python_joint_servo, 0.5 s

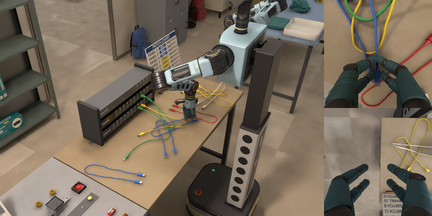R joints 42 118 -66 134 92 -62 -70, 272 -422 236, 0 0 -100, -1 100 0, 37, tips 19 -27 131, 19 27 131, -19 27 131, -19 -27 131. L joints 67 31 -122 117 48 -66 -122, 263 93 36, 1 2 -100, 72 -69 0, 0, tips 18 2 131, 19 -9 132, -19 -13 130, -19 10 130. Torso joints 825. Base. Camera -419 1483 1219, 43 -69 -59, -85 -53 0
right.servo_j([0.738, 2.052, -1.146, 2.341, 1.601, -1.083, -1.214])
right.gripper.move(0.037)
right.move_thumb(0.019, -0.027, 0.131)
right.move_index(0.019, 0.027, 0.131)
right.move_middle(-0.019, 0.027, 0.131)
right.move_ring(-0.019, -0.027, 0.131)
left.servo_j([1.172, 0.539, -2.123, 2.043, 0.843, -1.144, -2.129])
left.gripper.move(0.000)
left.move_thumb(0.018, 0.002, 0.131)
left.move_index(0.019, -0.009, 0.132)
left.move_middle(-0.019, -0.013, 0.130)
left.move_ring(-0.019, 0.010, 0.130)
torso.move(0.825)
base.move(0.000, 0.000, 0.000)

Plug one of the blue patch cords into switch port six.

right.servo_j([0.738, 2.052, -1.145, 2.342, 1.600, -1.084, -1.212])
right.gripper.move(0.038)
left.servo_j([1.216, 0.629, -2.090, 2.088, 0.906, -1.141, -2.115])
left.move_thumb(0.018, -0.029, 0.106)
left.move_index(0.019, 0.036, 0.092)
left.move_middle(-0.019, 0.029, 0.098)
left.move_ring(-0.019, -0.031, 0.097)
